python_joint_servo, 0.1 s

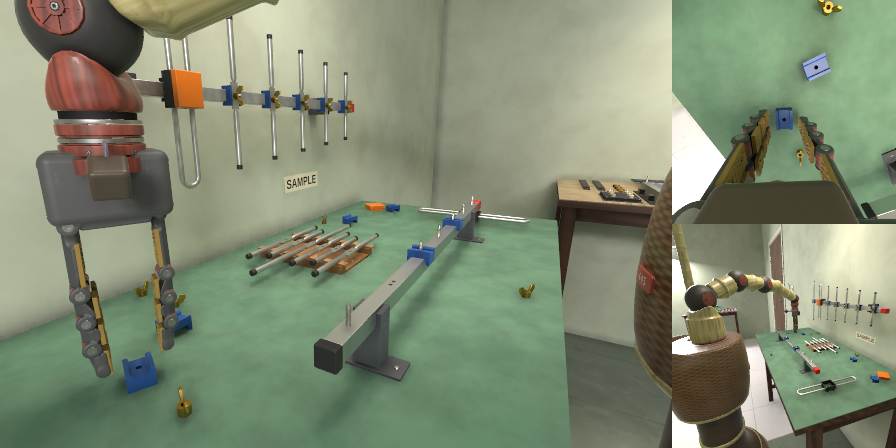R joints -33 69 15 29 0 66 64, 737 459 50, 1 0 -100, -52 -85 -1, 42. Torso joints 266. Base. Camera 427 668 246, 39 -88 -26, -92 -40 0
arm.servo_j([-0.576, 1.207, 0.265, 0.499, 0.000, 1.155, 1.124])
arm.gripper.move(0.042)
torso.move(0.266)
base.move(0.000, 0.000, 0.000)

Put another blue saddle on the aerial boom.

arm.servo_j([-0.574, 1.227, 0.261, 0.491, -0.001, 1.149, 1.122])
